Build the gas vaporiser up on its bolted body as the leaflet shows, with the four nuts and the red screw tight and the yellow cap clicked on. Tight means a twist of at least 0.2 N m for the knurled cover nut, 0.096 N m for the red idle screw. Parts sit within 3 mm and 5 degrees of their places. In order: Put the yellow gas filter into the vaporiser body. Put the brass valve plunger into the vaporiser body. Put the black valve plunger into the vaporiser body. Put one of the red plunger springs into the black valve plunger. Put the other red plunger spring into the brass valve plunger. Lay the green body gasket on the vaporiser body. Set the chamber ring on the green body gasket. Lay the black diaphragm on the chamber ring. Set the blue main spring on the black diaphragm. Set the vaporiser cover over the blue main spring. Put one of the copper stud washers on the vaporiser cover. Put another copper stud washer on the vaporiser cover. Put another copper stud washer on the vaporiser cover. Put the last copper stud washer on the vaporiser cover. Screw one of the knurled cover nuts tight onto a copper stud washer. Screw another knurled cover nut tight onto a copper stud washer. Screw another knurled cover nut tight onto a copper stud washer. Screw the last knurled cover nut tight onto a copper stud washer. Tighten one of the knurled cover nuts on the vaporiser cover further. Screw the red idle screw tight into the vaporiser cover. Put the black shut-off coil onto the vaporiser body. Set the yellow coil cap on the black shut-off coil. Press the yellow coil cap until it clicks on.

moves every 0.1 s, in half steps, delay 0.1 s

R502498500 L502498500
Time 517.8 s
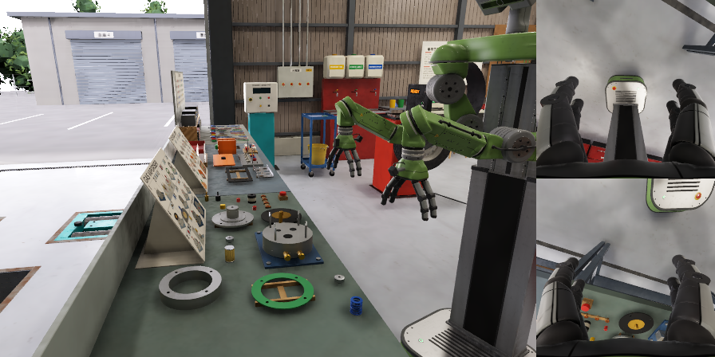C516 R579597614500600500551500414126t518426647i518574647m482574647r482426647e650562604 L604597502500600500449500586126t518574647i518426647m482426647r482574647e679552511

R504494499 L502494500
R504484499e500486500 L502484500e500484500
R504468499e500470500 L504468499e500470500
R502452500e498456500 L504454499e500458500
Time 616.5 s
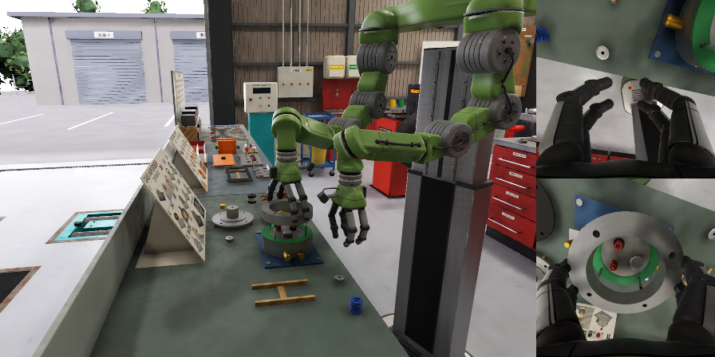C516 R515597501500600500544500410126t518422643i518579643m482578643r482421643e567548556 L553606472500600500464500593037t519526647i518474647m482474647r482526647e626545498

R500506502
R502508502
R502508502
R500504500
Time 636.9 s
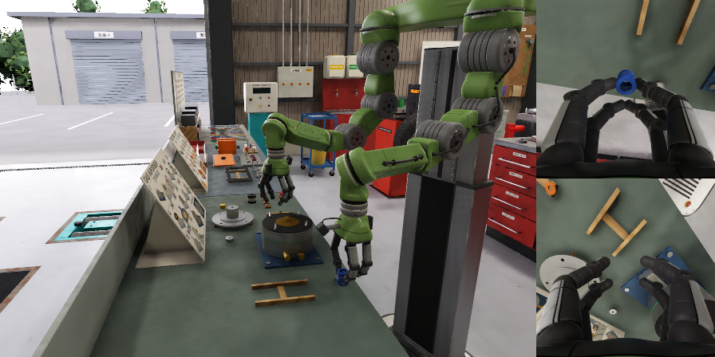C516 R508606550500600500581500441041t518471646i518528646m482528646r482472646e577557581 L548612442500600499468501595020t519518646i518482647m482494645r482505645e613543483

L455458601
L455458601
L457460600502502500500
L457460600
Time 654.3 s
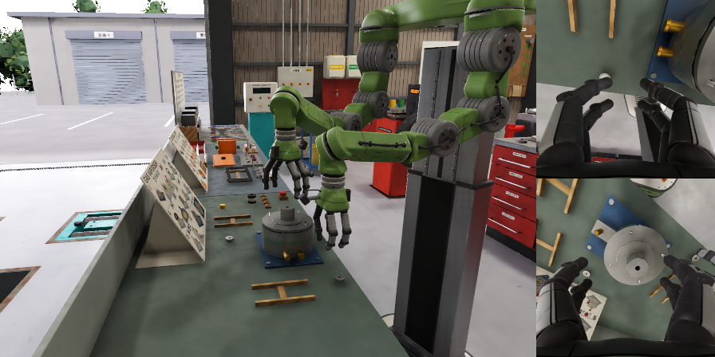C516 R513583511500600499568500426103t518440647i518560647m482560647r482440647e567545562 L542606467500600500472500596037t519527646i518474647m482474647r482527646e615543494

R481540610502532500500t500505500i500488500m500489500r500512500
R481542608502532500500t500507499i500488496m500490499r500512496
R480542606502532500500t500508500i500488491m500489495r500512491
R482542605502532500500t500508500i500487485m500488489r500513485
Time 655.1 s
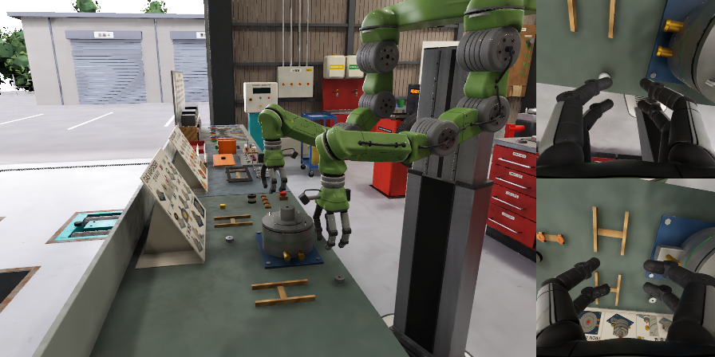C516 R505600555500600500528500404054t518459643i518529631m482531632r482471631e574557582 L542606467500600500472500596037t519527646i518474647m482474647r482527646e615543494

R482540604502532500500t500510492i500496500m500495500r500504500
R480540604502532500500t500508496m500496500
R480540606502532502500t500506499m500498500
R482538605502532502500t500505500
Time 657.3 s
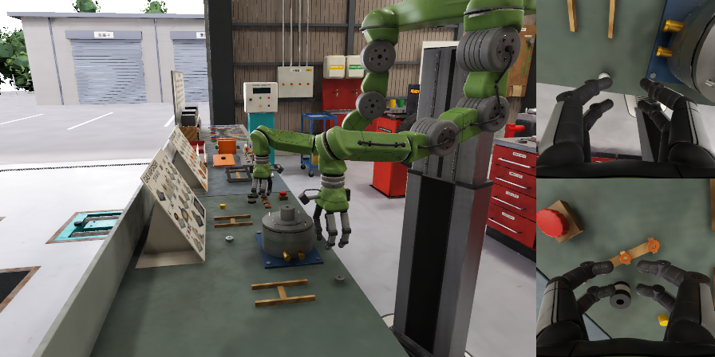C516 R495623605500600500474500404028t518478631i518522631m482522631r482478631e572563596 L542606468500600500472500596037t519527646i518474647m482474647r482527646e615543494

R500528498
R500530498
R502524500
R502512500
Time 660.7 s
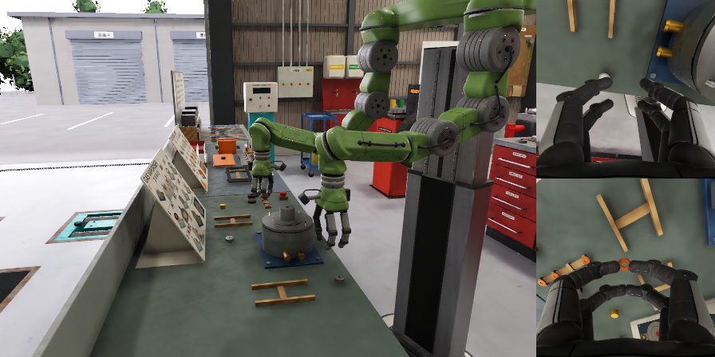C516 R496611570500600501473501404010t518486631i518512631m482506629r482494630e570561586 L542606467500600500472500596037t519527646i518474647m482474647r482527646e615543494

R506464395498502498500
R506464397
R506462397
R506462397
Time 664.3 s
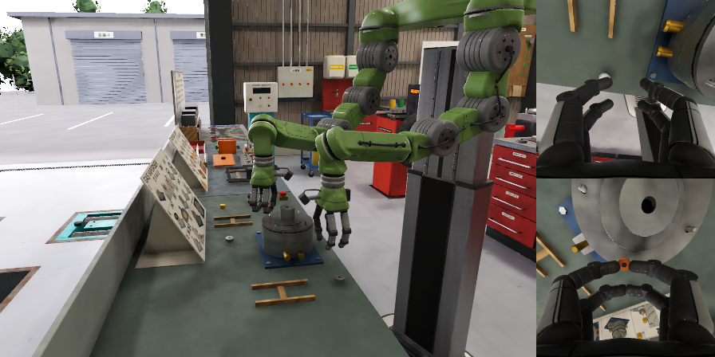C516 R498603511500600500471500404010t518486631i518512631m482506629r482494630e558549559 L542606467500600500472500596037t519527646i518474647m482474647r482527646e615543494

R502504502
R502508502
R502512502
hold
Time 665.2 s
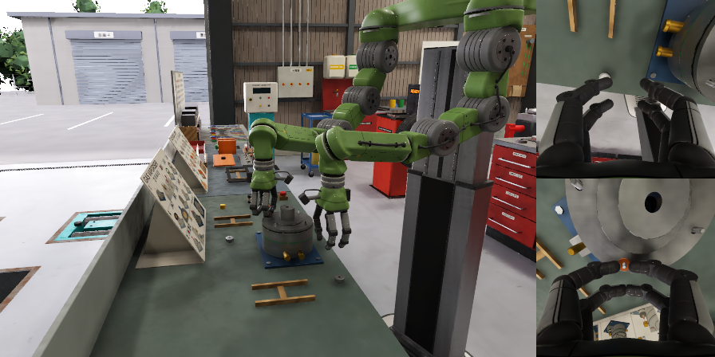C516 R498606511500600500471500404010t518486631i518512631m482506629r482494630e559550559 L542606467500600500472500596037t519527646i518474647m482474647r482527646e615543494

Rt500499500i500501500m500501500r500499500 L539500429502488500500
Rt500498500i500502500m500502500r500498500 L544500422500486500500
R502498502500498500500t500497500i500503500m500503500r500497500 L543498420500486500500
R501494504t500495500i500505500m500508500r500492500 L540498427500488500500
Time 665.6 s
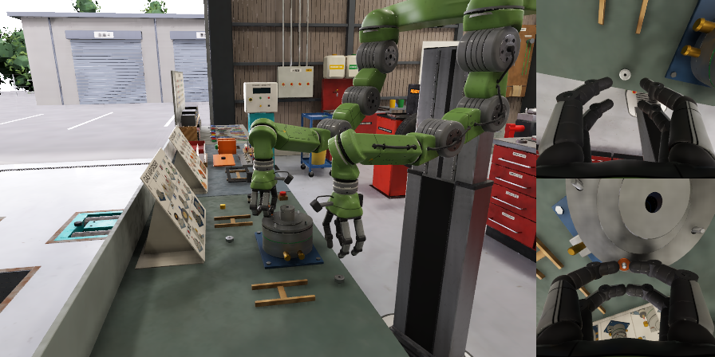C516 R498606511500600500471500404012t518484631i518513631m482508630r482492630e559550559 L550606452500600500463500593037t519527646i518474647m482474647r482527646e618543489

R501474516t500492500i500510500m500513500r500487500 L531498443500492498500
R499458535500498500500t500495500i500507500 L524500458498494498500
R498470570500488500500m500507501 L514498479498496500500
R496498601500478500500
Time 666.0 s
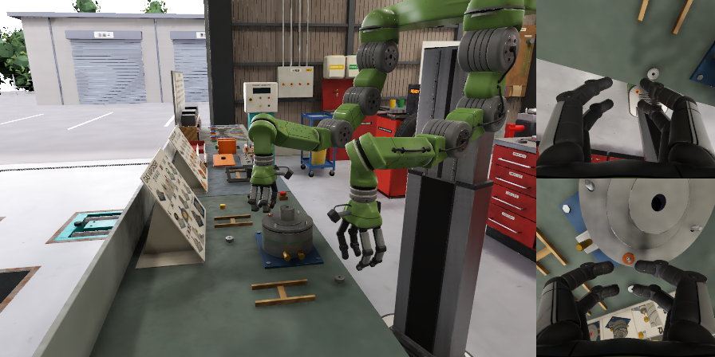C516 R498601514500600500472500404027t518477631i518521631m482519630r482481630e559550561 L555606441500600501458499591037t519527646i518474647m482474647r482527646e619542485

R497516617500474500500t500501500r500498501
R495520619502474500500m500501500
R495522617502474500500
R494522615502474500500
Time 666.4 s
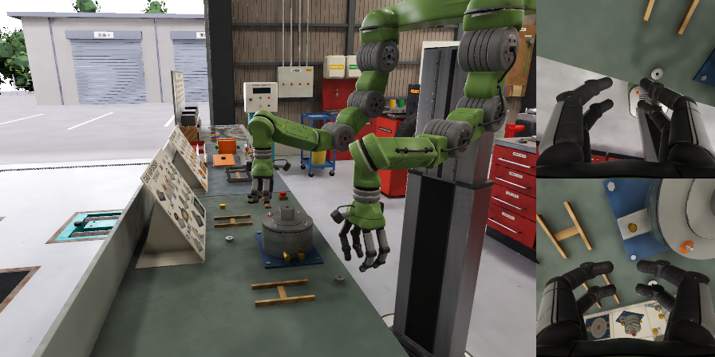C516 R496603536499600499489499401028t518478631i518522631m482521631r482478631e564555572 L556606441500600500458500591037t519527646i518474647m482474647r482527646e619542485

R494522615502474500500
R496522615502474500500
R496522615502474500500
R496520615502474500500
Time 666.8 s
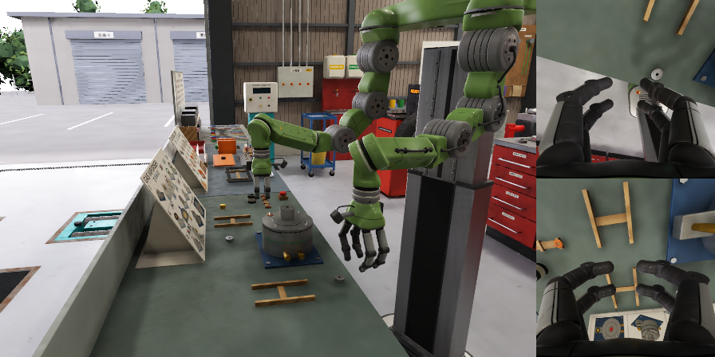C516 R495607559500600499507500400027t518478631i518522631m482522631r482478631e568559582 L556606441500600500458500591037t519527646i518474647m482474647r482527646e619542485

R494520615502474500500
R496520615502474500500
R494520615502474502500
R496520613500474502500
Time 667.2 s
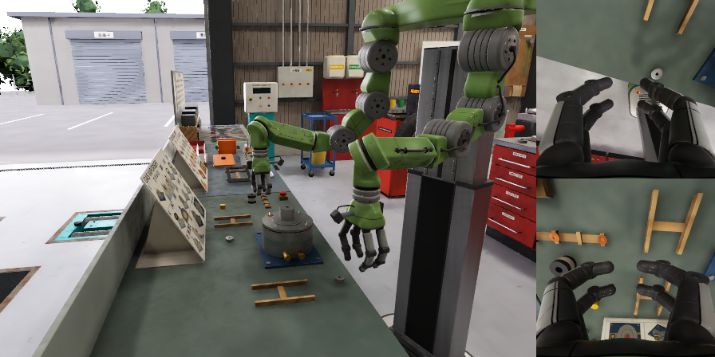C516 R494612583500600500526500403027t518478631i518522631m482522631r482478631e570560590 L556606441500600500458500591037t519527646i518474647m482474647r482527646e619542485

R496522613500474500500
R496520613502474500500
R496520613502474502500
R496522605502476502500
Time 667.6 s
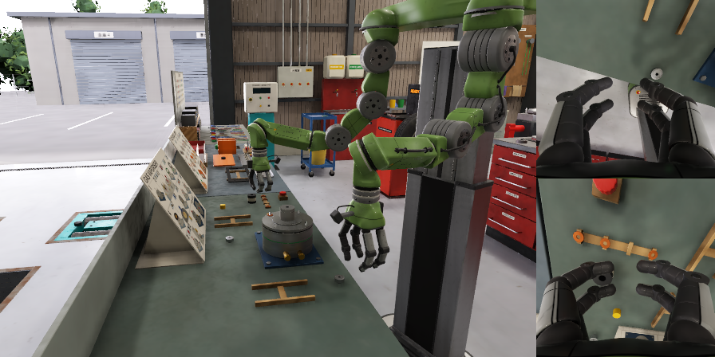C516 R492617607500600499544499410027t518478631i518522631m482522631r482478631e568560597 L556606441500600500458500591037t519527646i518474647m482474647r482527646e619542485

R497528576502482502500
R499530545502488500500
R502520518502494502500
hold
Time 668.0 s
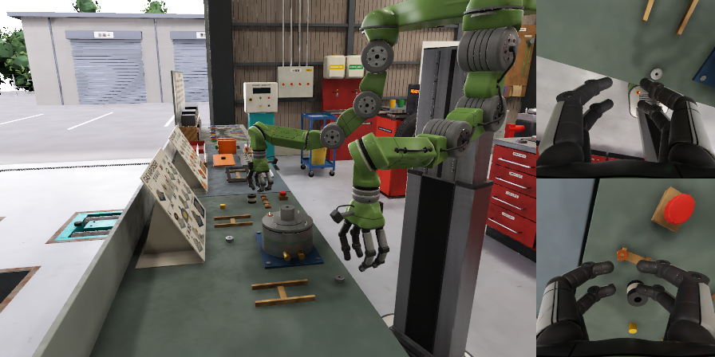C516 R491623623500600499556499417027t518478631i518522631m482522631r482478631e566559603 L556606441500600500458500591037t519527646i518474647m482474647r482527646e619542485

hold
hold
R502498500500500500500
hold
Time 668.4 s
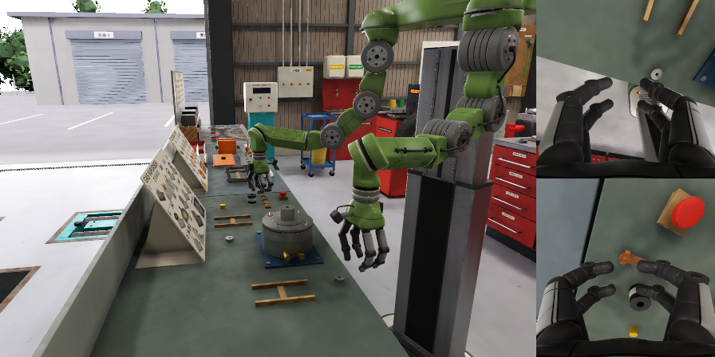C516 R491623624500600500556500417027t518478631i518522631m482522631r482478631e566559603 L556606441500600500458500591037t519527646i518474647m482474647r482527646e619542485

R502506500
R502522500
R502530500
R502528500
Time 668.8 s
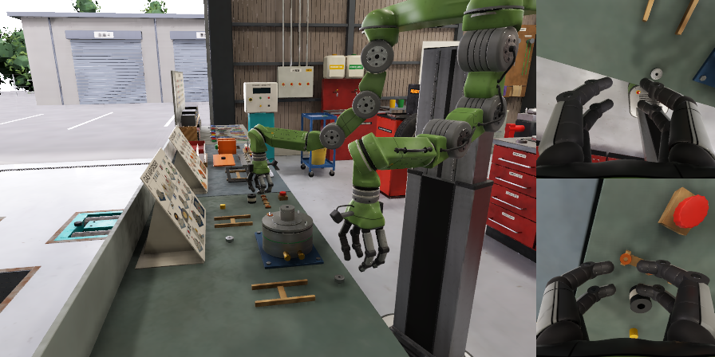C516 R491626624500600500556500417027t518478631i518522631m482522631r482478631e566559603 L556606441500600500458500591037t519527646i518474647m482474647r482527646e619542485

R502518500
hold
hold
hold
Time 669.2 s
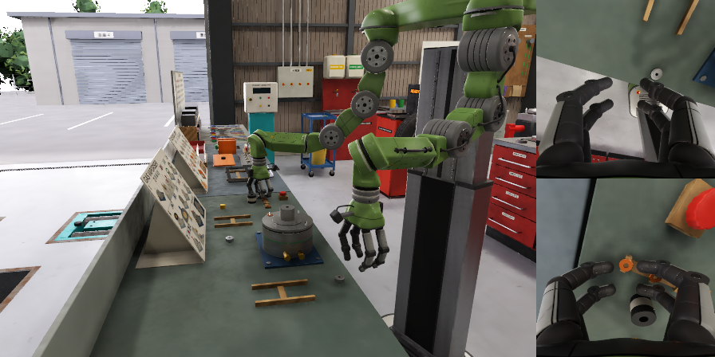C516 R491630624500600500556500417027t518478631i518522631m482522631r482478631e565560603 L555606441500600500458500591037t519527646i518474647m482474647r482527646e619542485

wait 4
Rt500505500i500495500m500495500r500505500
hold
Rt500504500i500495500m500495500r500506500
Rt500503500i500495500m500495500r500506500
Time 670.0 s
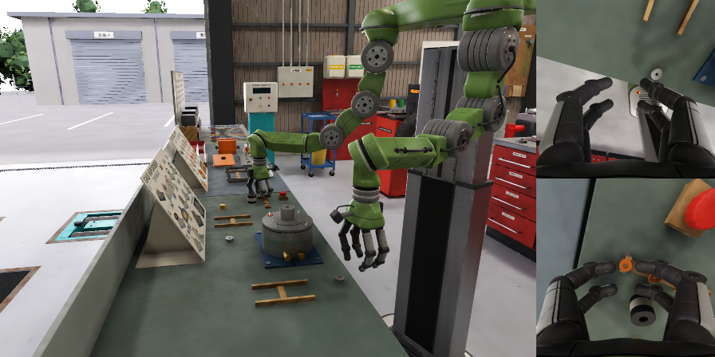C516 R491630624500600500556500417020t518482631i518518631m482519631r482481631e565560603 L556606441500600500458500591037t519527646i518474647m482474647r482527646e619542485

Ri500495500m500495500r500506500
Rt500503500i500495500m500495500r500506500
Rt500504500i500498500m500495500r500506500
Rt500499500i500500499m500495500r500506500
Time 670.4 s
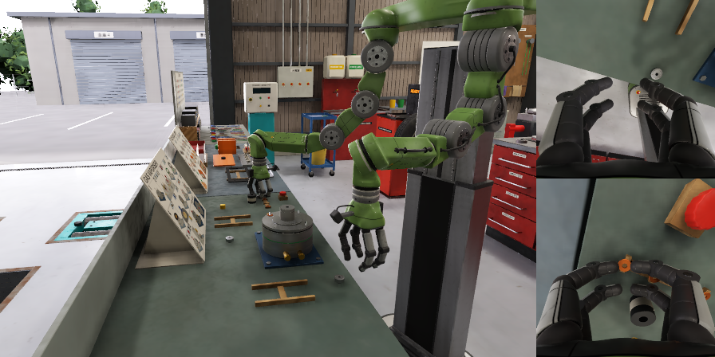C516 R491630624500600500556500417013t518485631i518514631m482513631r482488631e565560603 L556606441500600500458500591037t519527646i518474647m482474647r482527646e619542485

Rt500498499i500500499m500495500r500506499
Rm500495500
Rt500502499i500498499m500499499r500501499
Rt500505498i500495498m500496497r500504497
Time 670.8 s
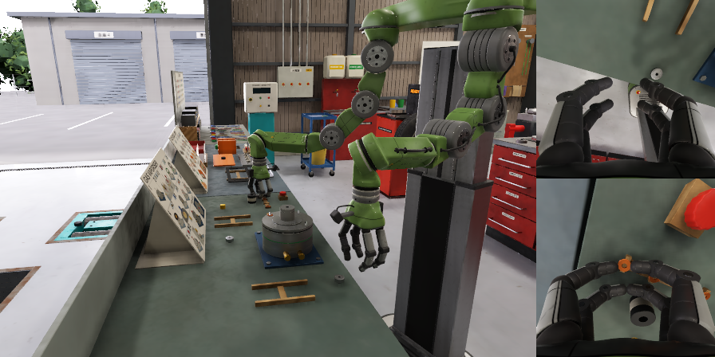C516 R491630624500600500556500417014t518484631i518514631m482508631r482494631e565560603 L556606441500600500458500591037t519527646i518474647m482474647r482527646e619542485

Rt500506498i500494497m500495496r500505496
Rr500505497
R502492500m500496498
R502478498
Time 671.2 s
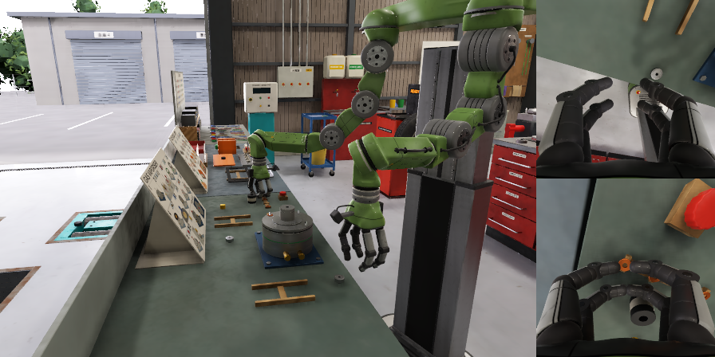C516 R491630624500600500556500417010t518486630i518513630m482507630r482495630e565560603 L556606441500600500458500591037t519527646i518474647m482474647r482527646e619542485

R505462485500496500500
R513454461500490500500
R523458432500482500500
R529462409500476500500
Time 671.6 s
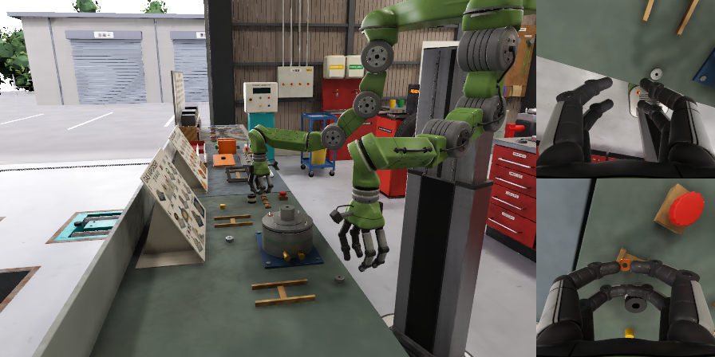C516 R492624620500600500559500419010t518487630i518513630m482507630r482495630e567560601 L555606441500600500458500591037t519527646i518474647m482474647r482527646e619542485

R530466396500474498500
R530468392500474498500
R531470392500472498500
R532472394498472500500
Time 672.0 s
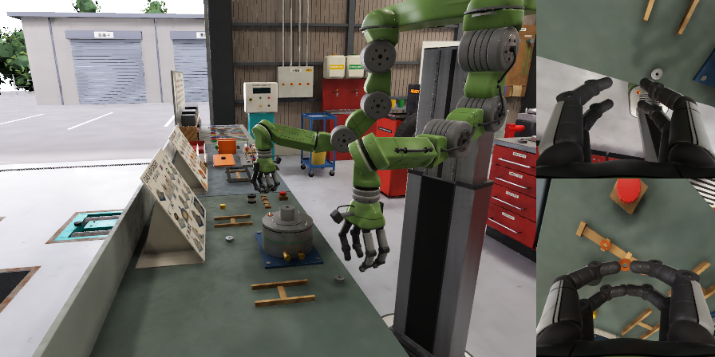C516 R498617600500600501572501431010t518487630i518513630m482507630r482495630e575561595 L556606441500600500458500591037t519527646i518474647m482474647r482527646e619542485

R532470394498472500500
R532470394498472498500
R531470392500472498500
R530470392500472498500
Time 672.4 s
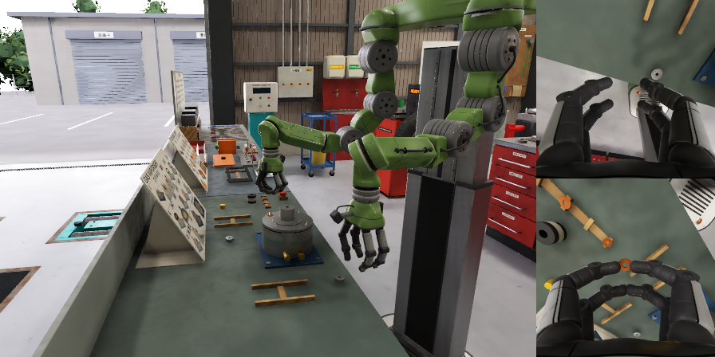C516 R504611579499600501584501446010t518487630i518513630m482507630r482495630e580561589 L556606441500600500458500591037t519527646i518474647m482474647r482527646e619542485

R530470392498472498500
R532470394498474498500
R532470394498474498500
R530470394498472500500
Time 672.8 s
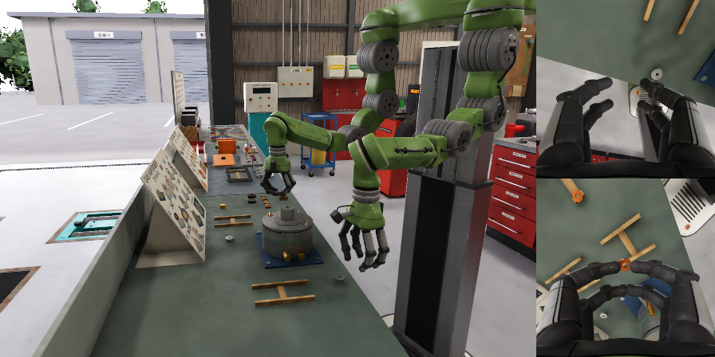C516 R510605557500600501593500463010t518487630i518513630m482507630r482495630e580559584 L556606441500600500458500591037t519527646i518474647m482474647r482527646e619542485

R530468394498472500500
R532470396498472498500
R530468394498472498500
R530470394498472500500
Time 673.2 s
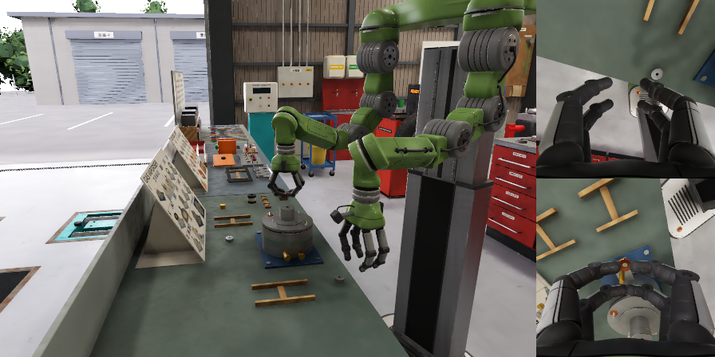C516 R516599535500600501598500482010t518487630i518513630m482507630r482495630e578556577 L556606441500600500458500591037t519527646i518474647m482474647r482527646e619542485

R530468394498474500500
R530470396498474500500
R532470396498472500500
R532470396498472500500
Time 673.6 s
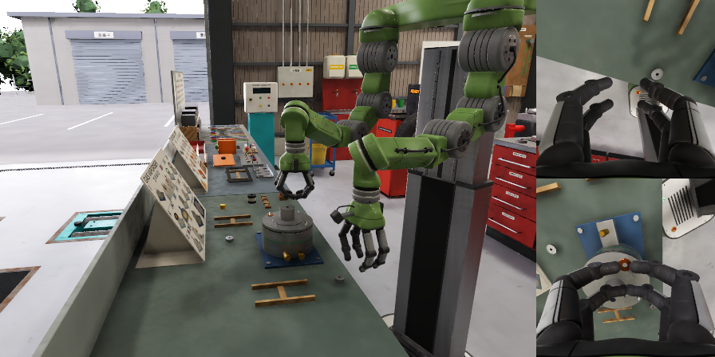C516 R522593512500600501600500502010t518487630i518513630m482507630r482495630e574551565 L556606441500600500458500591037t519527646i518474647m482474647r482527646e619542485

R529480400498474498500
R526498407498474498500
R521520433498478500500
R510538467498484500500
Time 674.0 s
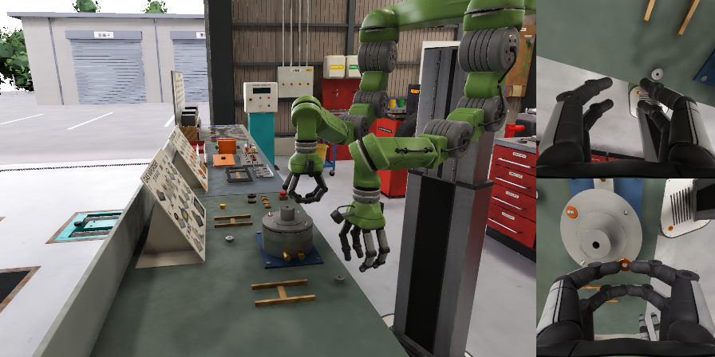C516 R528590491500600501598499521010t518487630i518513630m482507630r482495630e572545552 L556606441500600500458500591037t519527646i518474647m482474647r482527646e619542485

R503538495498492500500
R499522506
hold
hold
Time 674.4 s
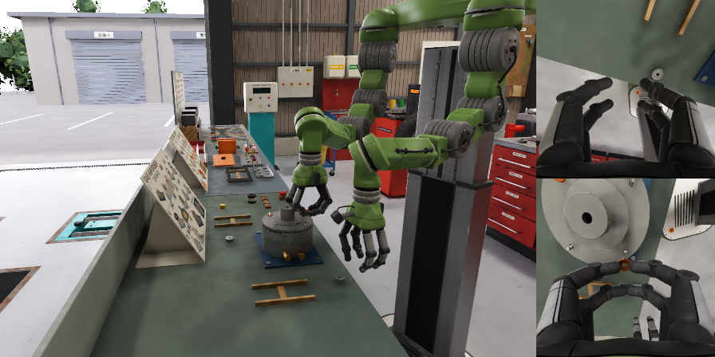C516 R529596487500600501596500528010t518487630i518513630m482507630r482495630e572547550 L556606441500600500458500591037t519527646i518474647m482474647r482527646e619542485

R500498502498500500500
hold
hold
R501516506
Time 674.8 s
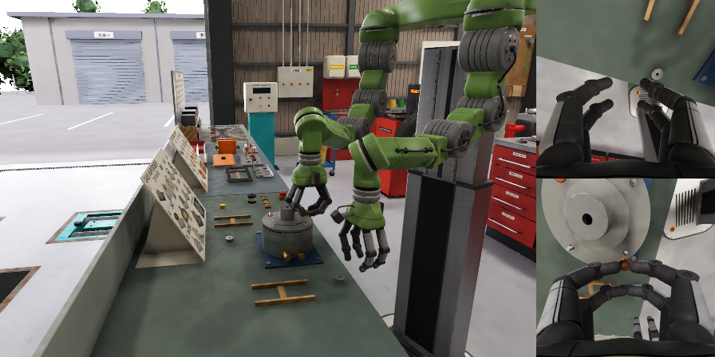C516 R529596487500600500596500528010t518487630i518513630m482507630r482495630e572547550 L556606441500600500458500591037t519527646i518474647m482474647r482527646e619542485

R504530507
R503532505
R501522504
R500514502
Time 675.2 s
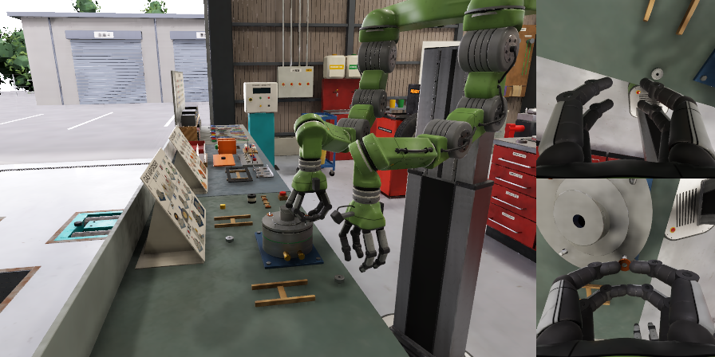C516 R530601487500600500596500528010t518487630i518513630m482507630r482495630e573549551 L556606441500600500458500591037t519527646i518474647m482474647r482527646e619542485

R500508502
hold
hold
hold
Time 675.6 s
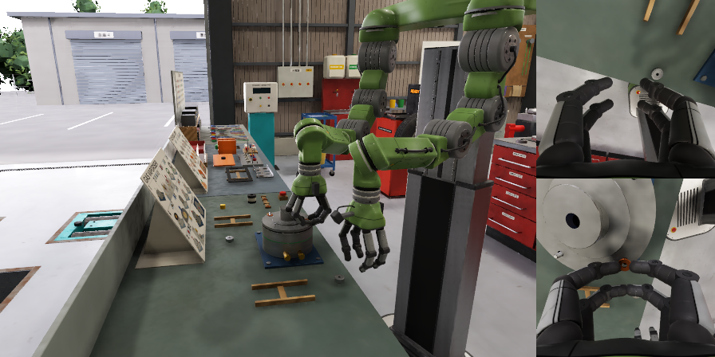C516 R529603487500600500596500528010t518487630i518513630m482507630r482495630e573549551 L556606441500600500458500591037t519527646i518474647m482474647r482527646e619542485

hold
hold
R501498506
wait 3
R500500502
R500502502
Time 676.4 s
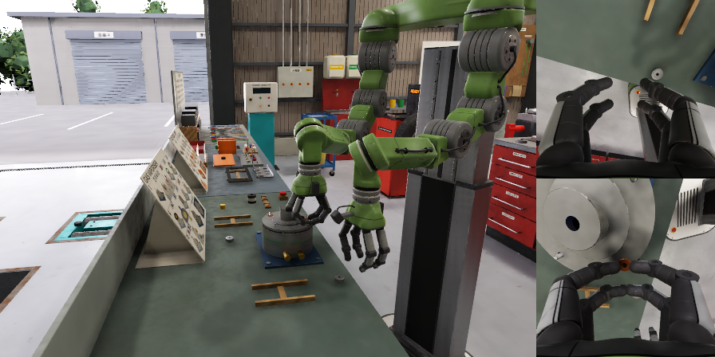C516 R529603488500600500596500528010t518487630i518513630m482507630r482495630e573549551 L556606441500600500458500591037t519527646i518474647m482474647r482527646e619542485

R500504502
R502506502
R502508502
R503512504
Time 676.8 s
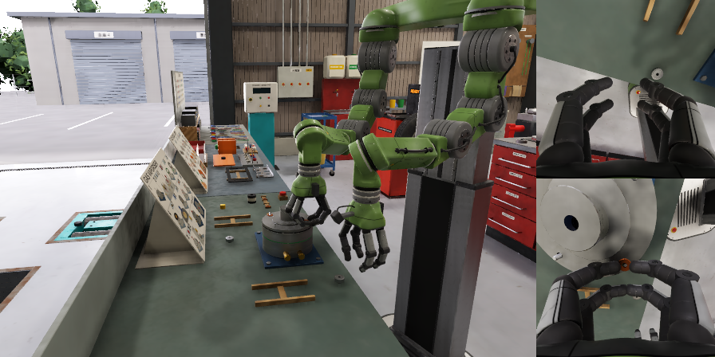C516 R529604487500600500596500528010t518487630i518513630m482507630r482495630e573550551 L556606441500600500458500591037t519527646i518474647m482474647r482527646e619542485

hold
R500502502
hold
hold
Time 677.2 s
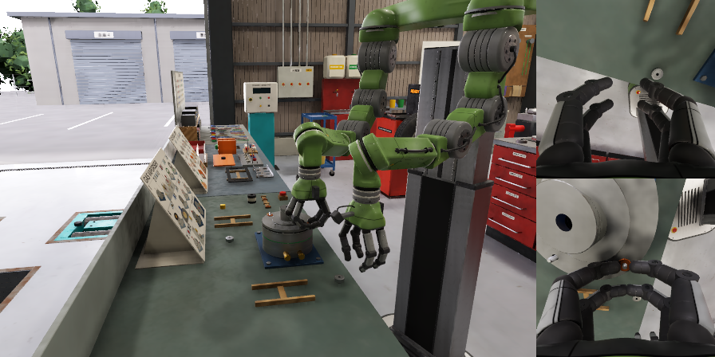C516 R529606487500600500596500528010t518487630i518513630m482507630r482495630e573550551 L556606441500600500458500591037t519527646i518474647m482474647r482527646e619542485

Rt500503498i500497499m500497498r500503498
Rt500501500i500499500m500499500r500501500
Rt500499500i500501500m500501500r500499500
R501498504500498500500t500498500m500501500r500499500
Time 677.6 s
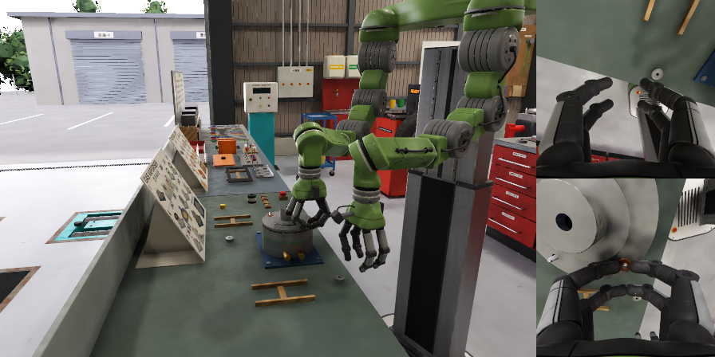C516 R529606487500600500596500528010t518487630i518513630m482508630r482494630e573550551 L556606441500600500458500591037t519527646i518474647m482474647r482527646e619542485

Rt500497500i500502500m500502500r500498500
R500492502t500497500i500504500m500504500r500496500
R500462502500498500500t500492500i500509500m500511500r500487500
R501428504500496500500i500509500m500512500r500486500
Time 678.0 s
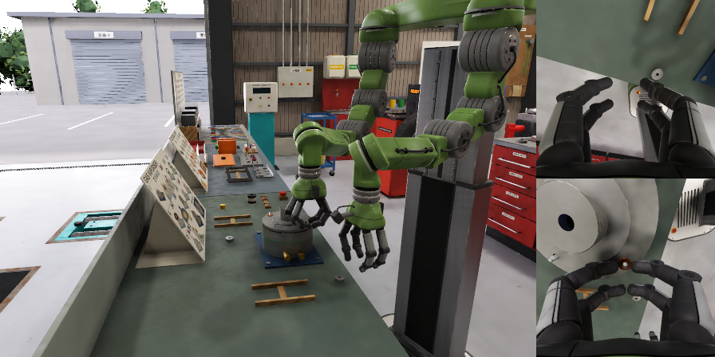C516 R529605488500600500596500529016t518483631i518516630m482511630r482491630e573550551 L556606441500600500458500591037t519527646i518474647m482474647r482527646e619542485

R499404516500484500500t500496500i500505500
R494406534502474500500
R487440566502468500500
R480482596502466500500
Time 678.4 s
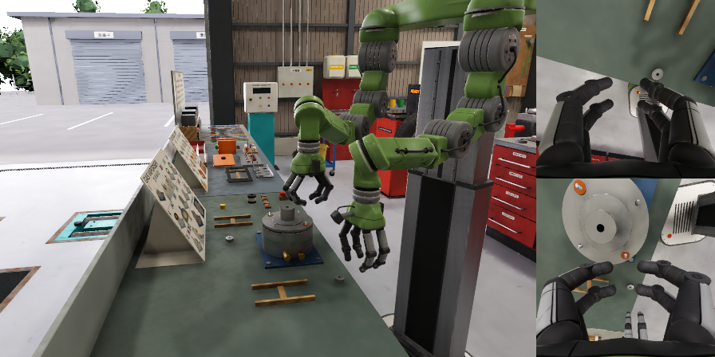C516 R528587492500600499591501541029t518477631i518522630m482521630r482479630e572545552 L556606441500600500458499591037t519527646i518474647m482474647r482527646e619542485

R478514613502464500500
R476526615502464500500
R478532615502464500500
R478532613502466500500
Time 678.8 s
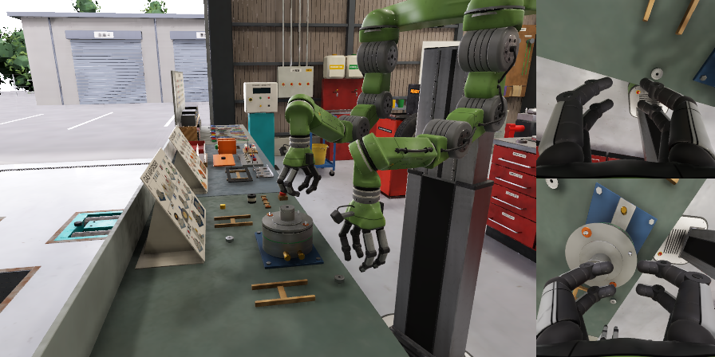C516 R524590514500600499578501562029t518478631i518522630m482522630r482478630e575548565 L556606441500600500458500591037t519527646i518474647m482474647r482527646e619542485

R477532611502466500500
R477532609502466500500
R477532611502466500500
R477530611502466500500
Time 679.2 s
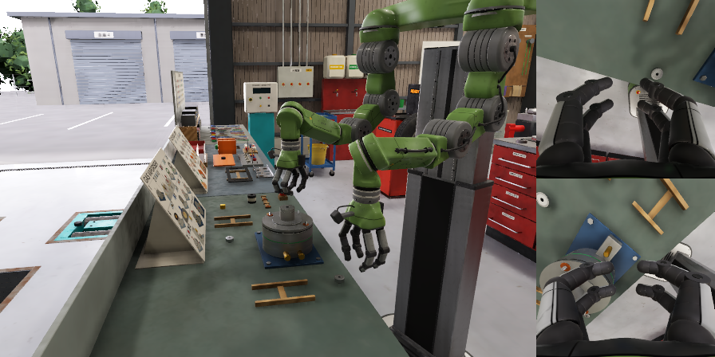C516 R518596536500600499561500580029t518478631i518522630m482522630r482478630e580551578 L556606441500600500458500591037t519527646i518474647m482474647r482527646e619542485

R479530610502466502500
R479532610500466502500
R479532610500466500500
R477530609502466500500
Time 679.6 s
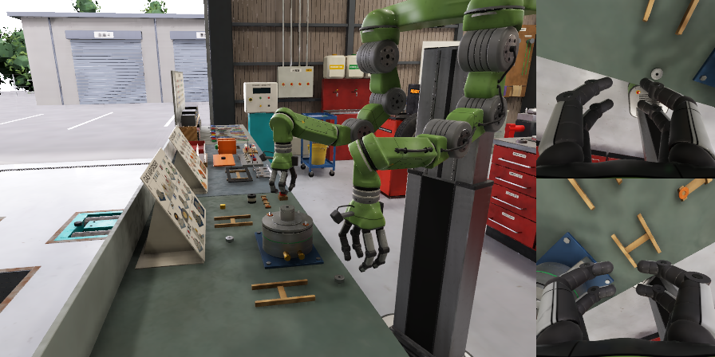C516 R514603559500600499539501592029t518478631i518522630m482522630r482478630e584553586 L556606441500600500458500591037t519527646i518474647m482474647r482527646e619542485

R477530609502466502500
R479530608502466502500
R479530608502466502500
R477530609502466502500
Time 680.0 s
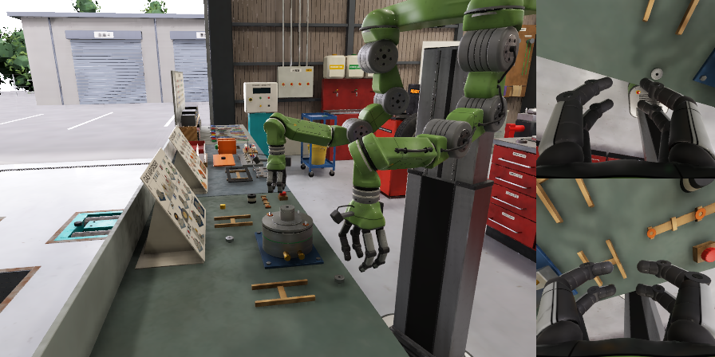C516 R509609581500600499516501599029t518478631i518522630m482522630r482478630e585554590 L556606441500600500458500591037t519527646i518474647m482474647r482527646e619542485

R477530609500466502500
R477530609502466502500
R479530608502466502500
R479532600502468502500
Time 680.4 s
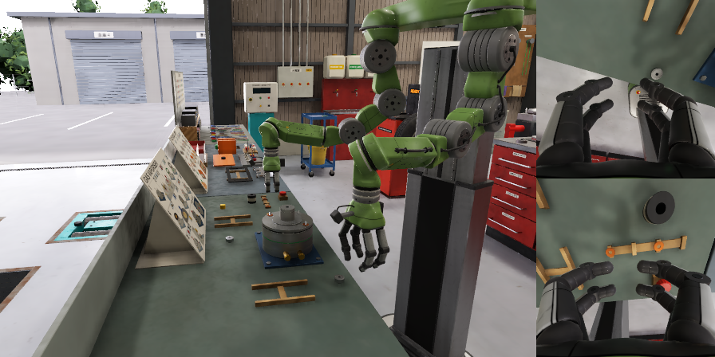C516 R503616603500600499491501600029t518478631i518522630m482522630r482478630e581554594 L556606441500600500458500591037t519527646i518474647m482474647r482527646e619542485

R486534572502476502500
R492534542502482502500
R497522517
hold
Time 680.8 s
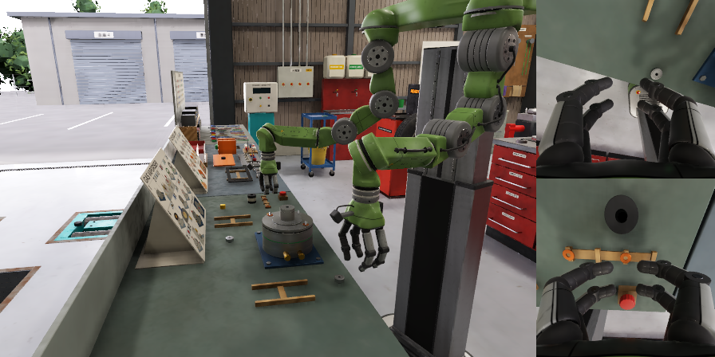C516 R501623617500600500475500597029t518478631i518522630m482522630r482478630e576554599 L555606441500600500458500591037t519527646i518474647m482474647r482527646e619542485

hold
R504498499500500500500
R502498500
hold
hold
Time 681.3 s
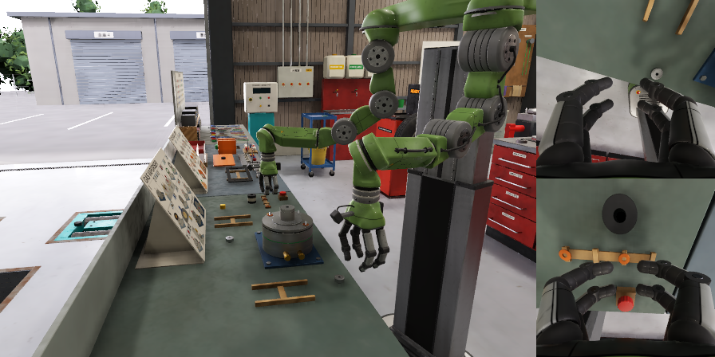C516 R501623617500600500475500597029t518478631i518522630m482522630r482478630e575554599 L556606441500600500458500591037t519527646i518474647m482474647r482527646e619542485

hold
R504498497
hold
hold
R502500500
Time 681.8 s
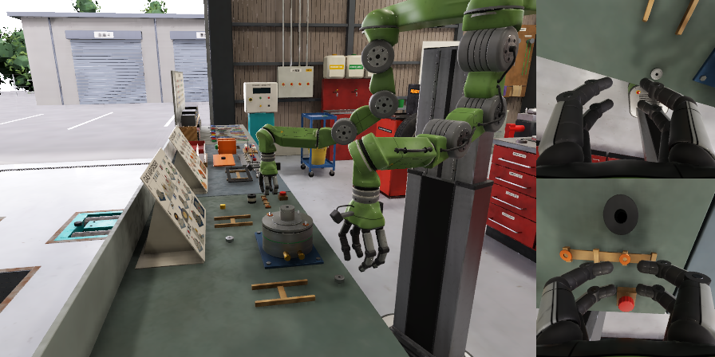C516 R501623616500600500475500597029t518478631i518522630m482522630r482478630e576554599 L556606441500600500458500591037t519527646i518474647m482474647r482527646e619542485

hold
hold
R504514499
R504528499
